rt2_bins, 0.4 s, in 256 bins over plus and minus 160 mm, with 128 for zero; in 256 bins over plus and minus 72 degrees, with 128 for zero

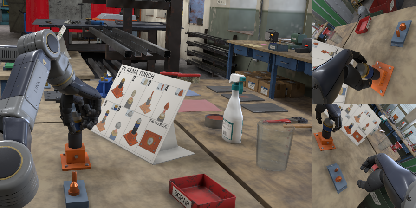R 453 -217 219, 4 1 -100, 97 24 4, 31, tips 15 24 124, 24 70 125, 6 70 125, -10 40 66, -21 39 60. L 568 59 135, 0 1 -100, -54 84 0, 51, tips 15 -14 124, 24 -79 126, 6 -80 126, -10 -41 66, -21 -39 59. Base. Camera 26 -1096 527, 58 78 -25, 81 -59 4

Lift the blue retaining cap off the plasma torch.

0 128 128 128 128 128 128 173 128 128 128 128 128 128 128 128 128 128 128 128 128 128 128 128 128 128 128 129 55 122 128 128 128 128 128 128 128 129 128 128 128 128 128 128 128 128 128 128
